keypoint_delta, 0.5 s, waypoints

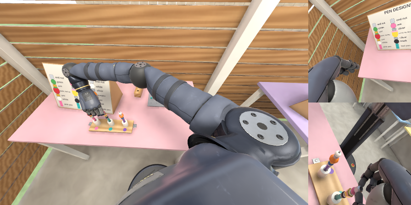R -276 459 298, 0 100 0, 54 0 -84, 2, tips 17 34 107, 18 60 109, 6 43 74, -10 40 66, -22 39 59. L -514 178 53, 0 100 0, 56 0 -83, 96, tips 15 12 123, 21 -106 124, 4 -106 125, -13 -107 122, -28 -104 102. Base. Head -34 52. Camera 620, 0 79 62, 100 0 0

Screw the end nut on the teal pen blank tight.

R499501503517501499486501501t501508495i501490494m500500495r500500495l501501497 L500500500 B500500500
